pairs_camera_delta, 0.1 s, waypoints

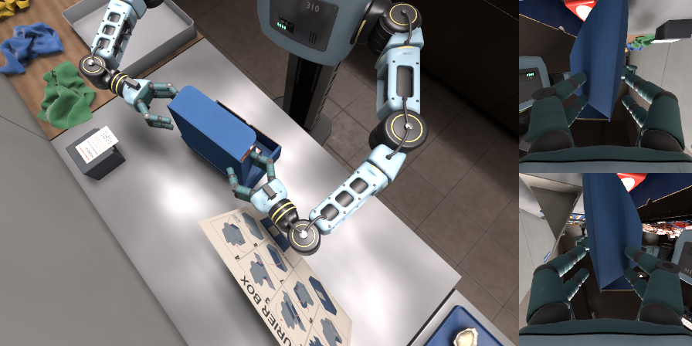R -229 -162 640, 88 47 5, 43 -85 30, 51, tips 19 -34 131, 19 34 131, -19 36 131, -19 -34 131. L -37 -13 591, -59 -67 45, -80 57 -19, 51, tips 18 34 131, 19 -33 131, -19 -34 131, -19 34 131. Base. Camera 1577, -2 -31 -95

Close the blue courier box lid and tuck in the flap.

R: position x=+18 y=-16 z=+17 rotation rx=-10.0 ry=-7.6 rz=+2.3 grip=-1 thumb thumb_x=+0 thumb_y=+0 thumb_z=+0 index index_x=+0 index_y=+0 index_z=+1 middle middle_x=+0 middle_y=-2 middle_z=+0 ring ring_x=+0 ring_y=+0 ring_z=+0 | L: position x=+16 y=-18 z=+17 rotation rx=-10.2 ry=-7.4 rz=+3.0 grip=+1 thumb thumb_x=+0 thumb_y=+0 thumb_z=+0 index index_x=+0 index_y=+0 index_z=+0 middle middle_x=+0 middle_y=-2 middle_z=+1 ring ring_x=+0 ring_y=+0 ring_z=+0 | base forward=+0 left=+0 turn_left=+0.0
